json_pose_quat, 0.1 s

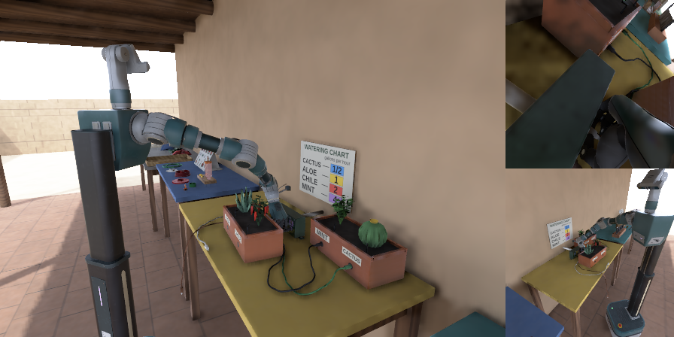R 450 -528 23, 15 14 -98, -65 -73 -20, 1, tips 17 35 106, 19 57 107, 6 45 63, -11 43 56, -22 42 51. Base. Camera -772 -873 626, 91 36 -23, 37 -93 -1
{"arm": {"position": [0.450, -0.528, 0.023], "rotation": [0.091, -0.930, 0.354, -0.048], "gripper": 0.001, "thumb": [0.017, 0.035, 0.106], "index": [0.019, 0.057, 0.107], "middle": [0.006, 0.045, 0.063], "ring": [-0.011, 0.043, 0.056], "little": [-0.022, 0.042, 0.051]}, "base": [0.000, 0.000, 0.000]}

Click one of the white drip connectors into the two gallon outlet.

{"arm": {"position": [0.452, -0.529, 0.025], "rotation": [0.099, -0.930, 0.352, -0.049], "gripper": 0.000, "thumb": [0.020, 0.052, 0.097], "index": [0.022, 0.042, 0.098], "ring": [-0.011, 0.044, 0.055]}}
